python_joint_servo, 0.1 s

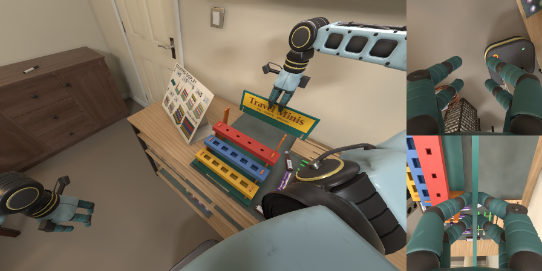R joints 29 120 -31 106 114 -85 74, 337 -514 301, 0 -2 -100, 27 -96 2, 0, tips 19 -7 130, 19 8 131, -19 8 131, -19 -7 130. L joints 70 57 -83 113 76 -86 126, 426 219 107, -1 1 -100, -33 -94 -1, 31, tips 19 23 131, 19 -24 131, -19 -24 131, -19 24 131. Torso joints 709. Base. Head -33 48. Camera 119 -45 627, 56 -37 -74, -55 -83 0
right.servo_j([0.512, 2.090, -0.534, 1.850, 1.990, -1.484, 1.298])
right.gripper.move(0.000)
right.move_thumb(0.019, -0.007, 0.130)
right.move_index(0.019, 0.008, 0.131)
right.move_middle(-0.019, 0.008, 0.131)
right.move_ring(-0.019, -0.007, 0.130)
left.servo_j([1.218, 0.999, -1.448, 1.973, 1.327, -1.500, 2.208])
left.gripper.move(0.031)
left.move_thumb(0.019, 0.023, 0.131)
left.move_index(0.019, -0.024, 0.131)
left.move_middle(-0.019, -0.024, 0.131)
left.move_ring(-0.019, 0.024, 0.131)
torso.move(0.709)
base.move(0.000, 0.000, 0.000)
head.move(-0.583, 0.837)

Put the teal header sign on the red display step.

right.servo_j([0.368, 2.058, -0.282, 1.823, 2.023, -1.569, 1.394])
right.move_thumb(0.019, 0.017, 0.115)
right.move_index(0.019, -0.027, 0.105)
right.move_middle(-0.019, -0.027, 0.105)
right.move_ring(-0.019, 0.026, 0.106)
left.servo_j([1.217, 1.001, -1.448, 1.974, 1.328, -1.498, 2.207])
left.move_middle(-0.019, -0.023, 0.131)
